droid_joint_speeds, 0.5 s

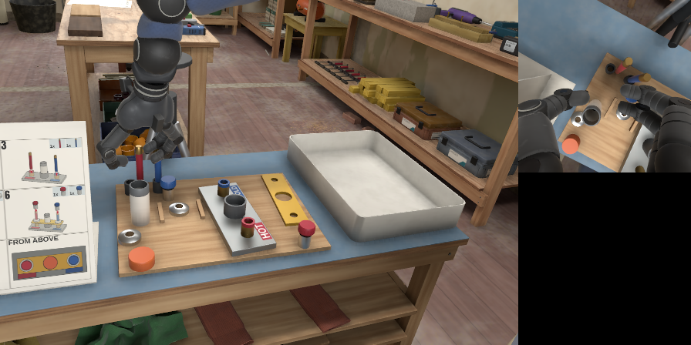R joints 97 6 -110 83 -66 -10 -107, 887 135 132, 33 3 -94, 7 -100 -1, 45, tips 0 -35 159, 15 33 160, -15 33 160. Torso joints 645. Camera 131 467 582, 65 -58 -50, -62 -78 9

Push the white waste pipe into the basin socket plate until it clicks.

[0.02, 0.04, 0.00, 0.17, 0.09, 0.01, -0.24, 0.70, 0.000, 0.000, 0.000, 0.000, 0.000, 0.000, 0.000, 0.000, 0.000, 0.000]
